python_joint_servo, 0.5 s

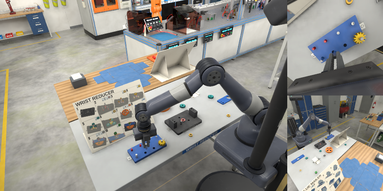R joints -64 53 63 -1 64 79, 311 506 68, 1 -1 -100, -25 -97 0, 11. Torso joints 526. Base. Camera -292 804 834, 74 -38 -56, -51 -86 -8
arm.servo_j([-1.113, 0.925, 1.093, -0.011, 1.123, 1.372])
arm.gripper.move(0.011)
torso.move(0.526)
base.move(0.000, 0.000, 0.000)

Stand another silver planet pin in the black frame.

arm.servo_j([-0.946, 0.711, 1.394, -0.012, 1.036, 1.207])
arm.gripper.move(0.000)
base.move(0.000, 0.000, -0.001)
